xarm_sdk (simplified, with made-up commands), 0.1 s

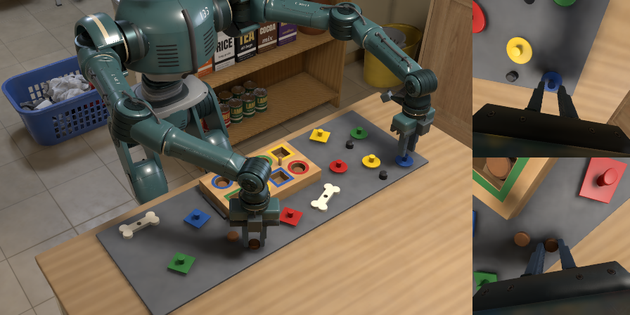R 610 -132 27, 0 0 -100, 57 82 0, 27. L 610 374 58, 0 0 -100, 0 100 0, 27. Base. Camera 1353 -683 1073, -63 43 -65, 57 82 -2
right.set_servo_cartesian([609.9, -132.1, 26.5, 179.9, -0.3, 145.4])
right.set_gripper_position(208)
left.set_servo_cartesian([609.9, 374.1, 58.4, -179.9, 0.1, -179.9])
left.set_gripper_position(205)
base.move(0.0, 0.0, 0.0)

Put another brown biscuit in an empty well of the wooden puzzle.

right.set_servo_cartesian([609.7, -131.7, 30.1, 179.9, -0.3, 145.4])
right.set_gripper_position(186)
base.move(0.0, -0.2, 0.0)
